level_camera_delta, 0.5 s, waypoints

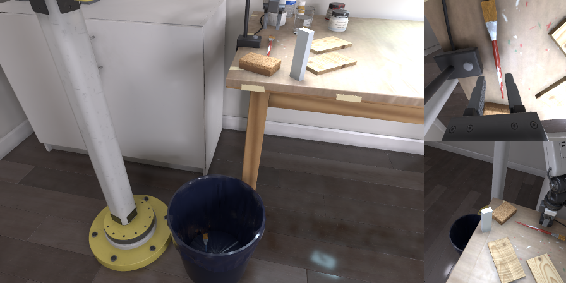R 200 282 969, 1 100 6, 97 1 -26, 30. Camera 1109, 0 63 78, 100 0 0

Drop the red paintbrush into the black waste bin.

R503534496494495501500
